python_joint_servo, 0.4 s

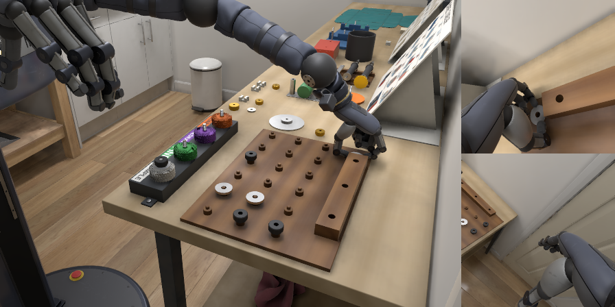R joints 98 70 -61 127 -97 97 -126, 438 -278 332, 0 0 -100, 100 0 0, 96, tips 15 -12 123, 21 106 124, 4 106 125, -13 107 122, -28 104 102. L joints 81 19 -107 42 73 -40 43, 767 216 4, 0 0 -100, -100 -9 0, 17, tips 17 -22 107, 18 -64 108, 7 -43 66, -9 -40 58, -21 -39 53. Torso joints 712. Base. Camera 703 -587 472, -24 83 -51, 96 27 -1
right.servo_j([1.703, 1.220, -1.060, 2.209, -1.693, 1.690, -2.205])
right.gripper.move(0.096)
right.move_thumb(0.015, -0.012, 0.123)
right.move_index(0.021, 0.106, 0.124)
right.move_middle(0.004, 0.106, 0.125)
right.move_ring(-0.013, 0.107, 0.122)
right.move_little(-0.028, 0.104, 0.102)
left.servo_j([1.414, 0.331, -1.859, 0.727, 1.276, -0.698, 0.752])
left.gripper.move(0.017)
left.move_thumb(0.017, -0.022, 0.107)
left.move_index(0.018, -0.064, 0.108)
left.move_middle(0.007, -0.043, 0.066)
left.move_ring(-0.009, -0.040, 0.058)
left.move_little(-0.021, -0.039, 0.053)
torso.move(0.712)
base.move(0.000, 0.000, 0.000)

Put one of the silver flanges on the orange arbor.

right.servo_j([1.703, 1.219, -1.061, 2.207, -1.694, 1.690, -2.205])
left.servo_j([1.418, 0.333, -1.857, 0.730, 1.275, -0.705, 0.751])
left.gripper.move(0.002)
left.move_thumb(0.017, -0.025, 0.106)
left.move_index(0.018, -0.059, 0.106)
left.move_middle(0.007, -0.044, 0.063)
left.move_ring(-0.010, -0.041, 0.056)
left.move_little(-0.021, -0.040, 0.051)
